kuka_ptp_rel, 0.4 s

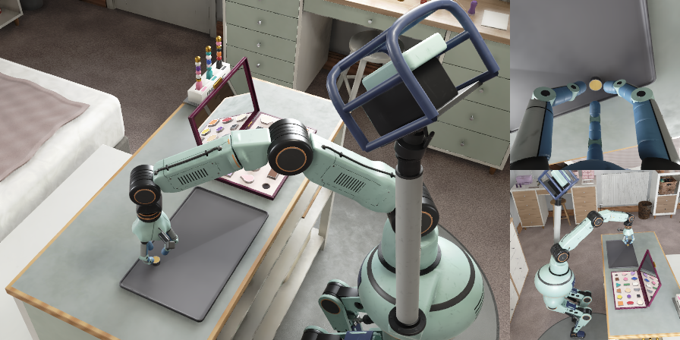R joints -30 42 61 -7 67 -3, 535 315 53, 1 0 -100, 82 57 0, 32, tips 0 -24 146, 20 12 147, -21 12 147. Torso joints 157. Base. Camera -97 1076 1272, 30 -66 -69, -90 -44 2

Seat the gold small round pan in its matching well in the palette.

PTP_REL {A1 0.11, A2 0.66, A3 0.02, A4 -0.01, A5 -0.67, A6 -0.03}
GRIP(31.9)
